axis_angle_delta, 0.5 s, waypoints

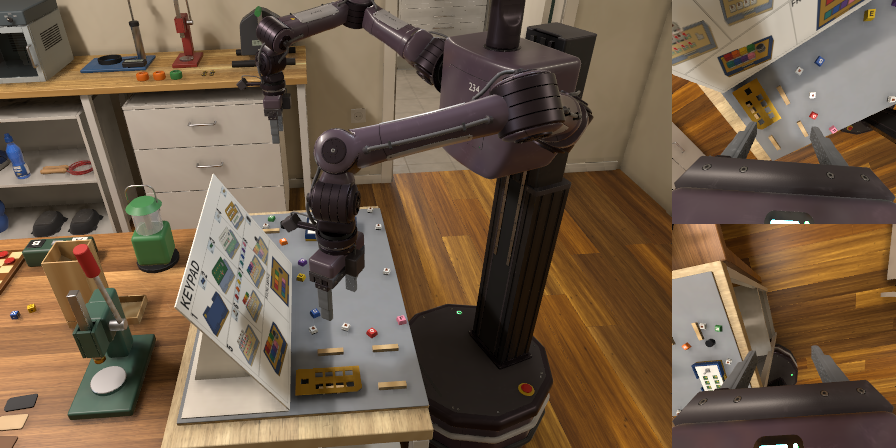R 480 -408 189, 0 0 -100, -40 -92 0, 77. L 575 295 165, -1 0 -100, -80 -60 1, 76. Base. Camera 827 955 800, -30 -78 -56, -93 37 -3

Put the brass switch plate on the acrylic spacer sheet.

right position: 0.0 0.0 0.0; rotation: -0.81 0.48 -0.34 0.1
left position: 4.8 4.9 -8.9; rotation: 0.00 -0.01 1.00 34.1
base: 0.0 0.0 0.0
